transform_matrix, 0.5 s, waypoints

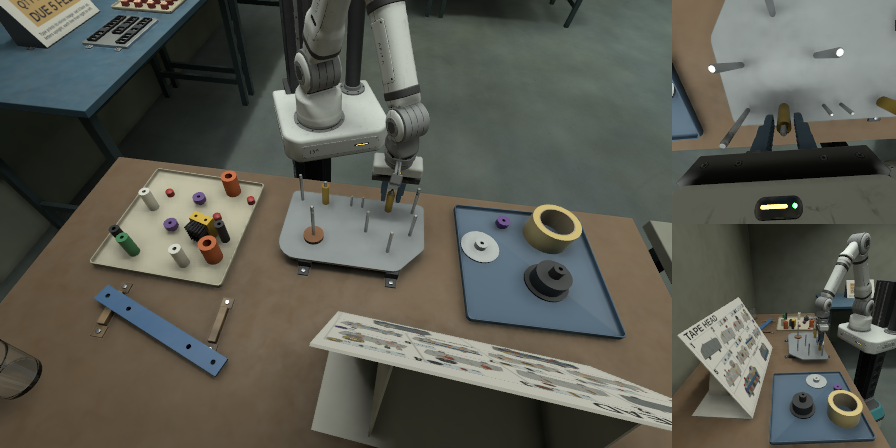R 459 100 88, -1 0 -100, -37 -93 0, 27. Base. Camera 980 -186 721, -59 16 -79, 24 97 2
matrix: 0.930 -0.368 -0.005 0.459 -0.368 -0.930 0.001 0.100 -0.005 0.001 -1.000 0.088; gripper: 0.027
base: 0.000 0.000 0.000

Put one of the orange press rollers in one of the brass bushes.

matrix: 0.930 -0.369 0.003 0.459 -0.369 -0.930 0.002 0.100 0.002 -0.003 -1.000 0.113
base: -0.001 0.000 0.000
